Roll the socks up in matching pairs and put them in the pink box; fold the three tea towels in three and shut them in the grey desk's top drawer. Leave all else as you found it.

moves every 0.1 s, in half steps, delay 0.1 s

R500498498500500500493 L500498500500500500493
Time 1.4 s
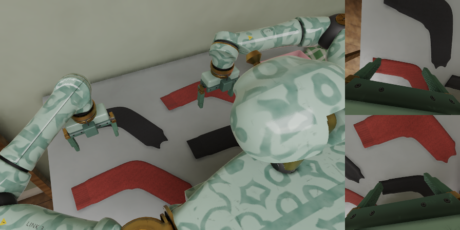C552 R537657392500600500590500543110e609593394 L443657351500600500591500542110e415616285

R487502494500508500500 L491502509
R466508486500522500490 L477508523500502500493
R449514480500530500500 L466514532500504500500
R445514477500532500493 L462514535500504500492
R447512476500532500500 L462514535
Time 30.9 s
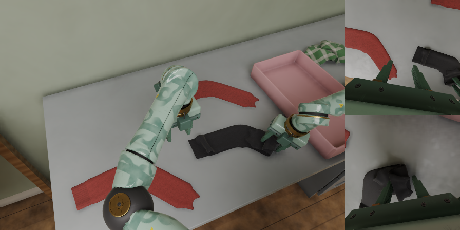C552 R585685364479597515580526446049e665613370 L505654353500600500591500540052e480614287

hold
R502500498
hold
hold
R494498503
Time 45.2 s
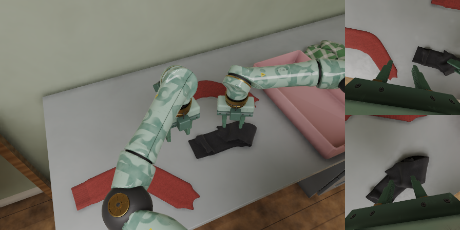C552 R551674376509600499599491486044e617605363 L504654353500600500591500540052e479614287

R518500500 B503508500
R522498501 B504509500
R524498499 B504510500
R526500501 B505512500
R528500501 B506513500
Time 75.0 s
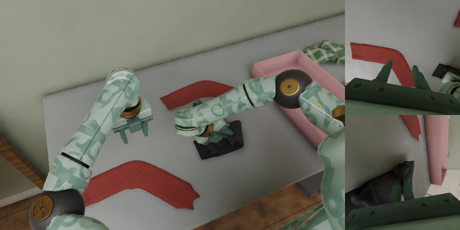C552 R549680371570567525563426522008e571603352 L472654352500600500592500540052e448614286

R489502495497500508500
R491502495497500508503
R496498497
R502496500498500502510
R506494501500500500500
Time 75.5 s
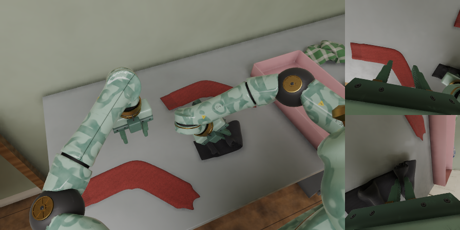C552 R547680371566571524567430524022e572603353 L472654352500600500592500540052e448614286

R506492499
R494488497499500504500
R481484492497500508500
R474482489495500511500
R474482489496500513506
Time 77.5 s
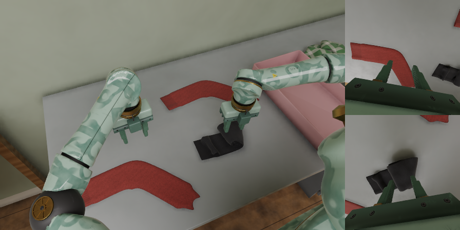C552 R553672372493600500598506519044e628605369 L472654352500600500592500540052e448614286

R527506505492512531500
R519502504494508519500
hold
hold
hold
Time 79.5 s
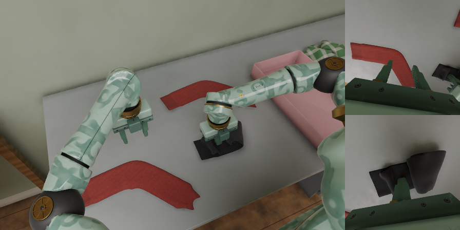C552 R539684365513599505593486533000e601608368 L472654352500600500592500540052e448614286

R479506491
R472500487
R472500487
R472500489
R472500489
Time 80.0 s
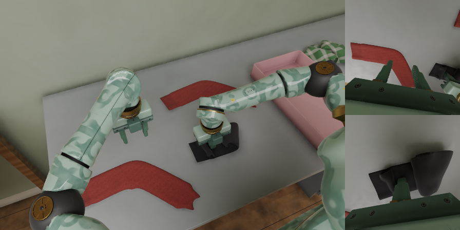C552 R533685362513599505593486533000e595609366 L472654352500600500592500540052e448614286

R472500487
R472500485e474510489
R472500487e474510489
R472500487e472508487
R470498488e472504487
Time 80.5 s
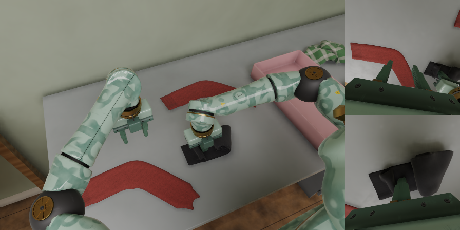C552 R526686359513599505593486533000e589611363 L472654352500600500592500540052e448614286

R472496489500500500510
R483484492
R496468499500500500520
R502458502
R506460501500502502506
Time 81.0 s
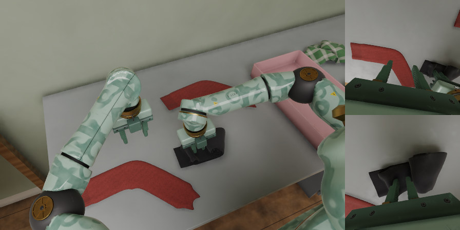C552 R522681358513599505593486533020e584609361 L472654352500600500592500540052e448614286

R521470507499504506500
R540480515497508510506
R551484522496510513500
R551486522495510511506
R549486522495508511500
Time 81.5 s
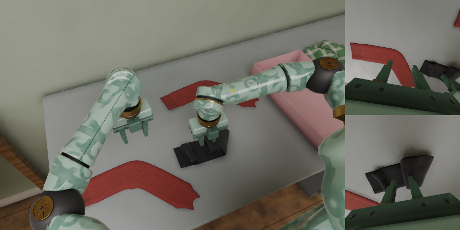C552 R531675362505600502596495528038e599605367 L472654352500600500592500540052e448614286

R549486522496510513506
R551486522496510513500
R551488520496510513500
R549494520496510513500
R549504518496512515500
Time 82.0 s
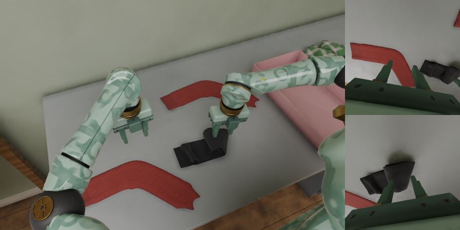C552 R544672368493600498598507519044e620606370 L472654352500600500592500540052e448614286

R547508518498512516500
R547508518498514518503e582528492
R547506518498514518500e581528486
R544508517498512516500
R530504510499506510500
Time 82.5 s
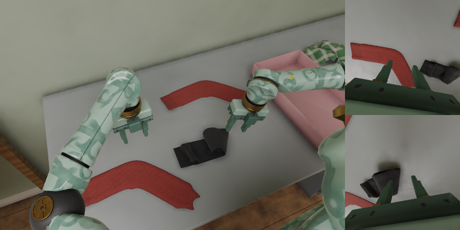C552 R554674372479598498597521508047e636611368 L472654352500600500592500540052e448614286

hold
hold
hold
hold
hold
B500504500
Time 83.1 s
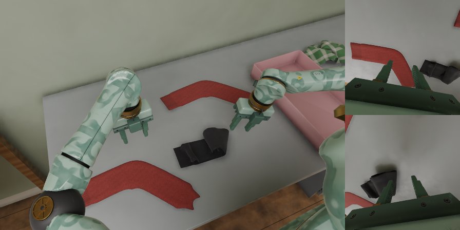C552 R557674373476597498597524507047e642613367 L472654352500600500592500540052e448614286

B500516500
B500531500
B500541500
B500542500
R502500500 B500534500
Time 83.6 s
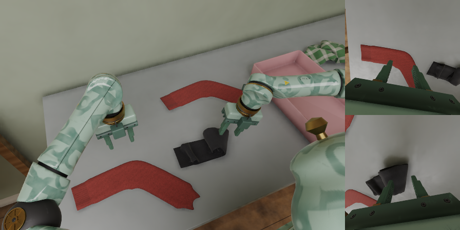C552 R543674367476597498597524507047e628613360 L458654345500600500591500540052e434614279

B500518500
hold
hold
hold
hold
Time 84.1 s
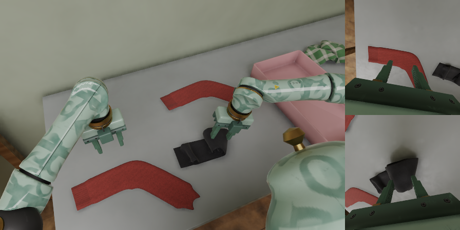C552 R539674365476597498597524507047e624613358 L455654344500600500592500540052e430614277

hold
hold
hold
hold
R502498500500502502500 L533510504501502496493
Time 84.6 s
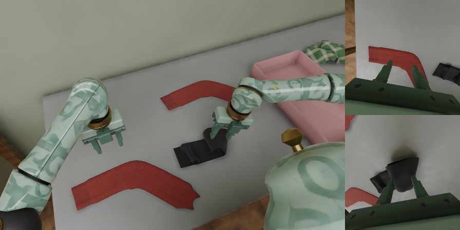C552 R539674365476597498597524507047e624613358 L454654344500600500591500540052e430614277

R506498501500506502500 L566520512503502492486
R508500501500508502500 L583524516505504489500
R508500501500508504500 L582524514505504489493
R506498501500506504500 L582524514505504489500
R508498501500506504500 L582524514505504489493e527532523
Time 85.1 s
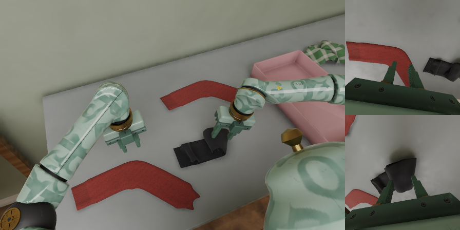C552 R540674366473596500596527501047e627613357 L473660347508600503592491538031e436619283

R508498501500506504500 L582522514505504489500e529532523
R508500501500508502500 L580524514505502489493e531534522
R506498501500508502500 L580524514505502489500
R506500501500506504500 L580524514505504489493
R506498501500506504500 L582522514507504489500
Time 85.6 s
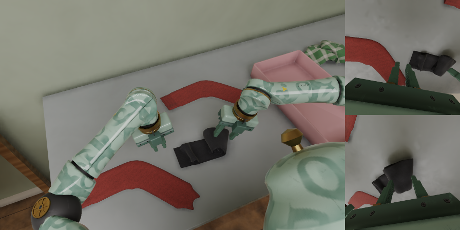C552 R542674366471596502595529495047e630614356 L494666351518598506592482534010e444627290

R506498501500506504500 L578524512507504489500
R504502500 L562530510
R502508500 L544536511501500496490
R500510498 L533540510
R498508498 L529536508
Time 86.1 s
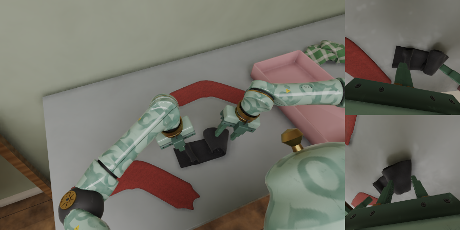C552 R543675366469595503595531493047e632615355 L508674354523597508591476533000e452633293

L519522504
hold
L500500498
L500500498
hold
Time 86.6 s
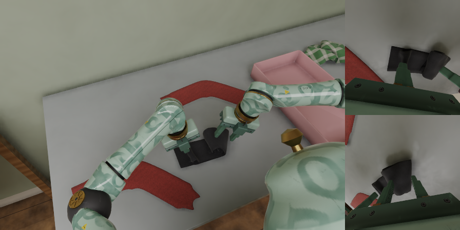C552 R543676366469595503595531493047e632616355 L512678355523597508591475533000e455636294

hold
R500516500
R500532500498502502500
R500532500
R500522500500500502500
R500516498
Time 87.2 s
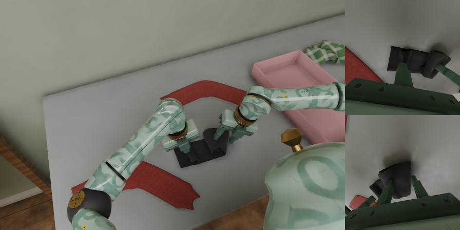C552 R543681367468595502594532492047e632618355 L512678355523597508591475533000e455636294

R500516498
hold
hold
hold
R500500498500500502496
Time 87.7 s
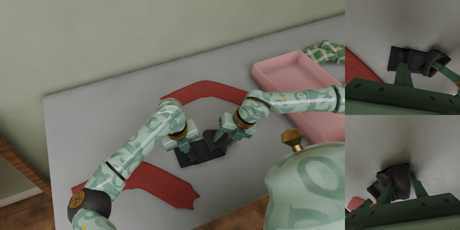C552 R543684367468595502594532492047e632620355 L512678355523597508591475533000e455636294

R496502499501500506492
R496502499501500508500
R496500499501500508494
R494498499500500504500
R494498499500500500494
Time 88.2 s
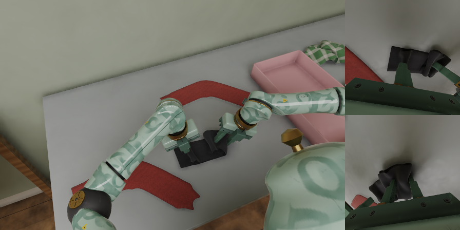C552 R542684366463593503592537492033e633621354 L512678355523597508591475533000e455636294

R494498501
R494498501500500498494
R492498499
R492498499500500500495
R494498501500500502500
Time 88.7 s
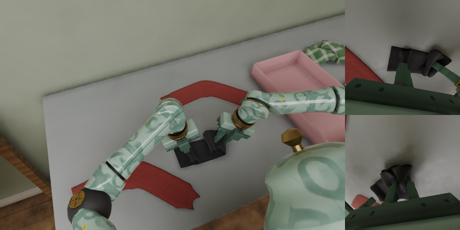C552 R540683367463593503593537492018e631621355 L512678355523597508591475533000e455636294

R494498501500500502497
hold
hold
hold
R500500500500500500495
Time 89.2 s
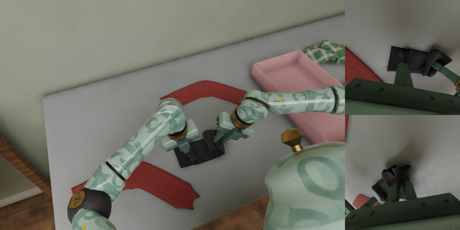C552 R539683367463593503592537492016e631621355 L512678355523597508591475533000e455636294

hold
hold
hold
R500502498500500500495
hold
hold
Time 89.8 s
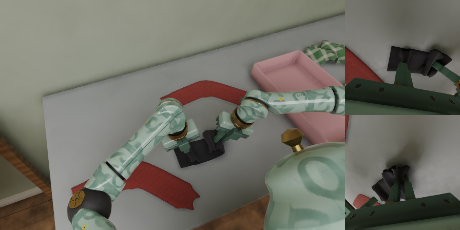C552 R539683367463593503592538492011e631621355 L512678355523597508591475533000e455636294

hold
R500500500500500500494
hold
R500502498500500500495
R502502498500500500495
R502502498500500500495
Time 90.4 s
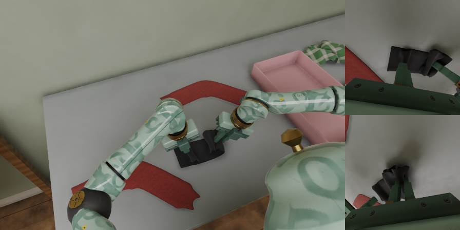C552 R539683367462593503592538493010e631621355 L512678355523597508591475533000e455636294

hold
hold
L496508499
L494516499500500502500
L500520500
L510518503e514516500
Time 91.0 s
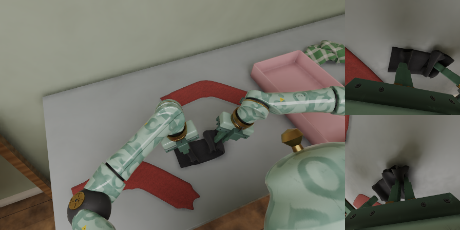C552 R539683367462592503592538493010e631621355 L511680355523597508591476532000e455637293

L515516504
L515516506
L508512503
L502508500
L494504497
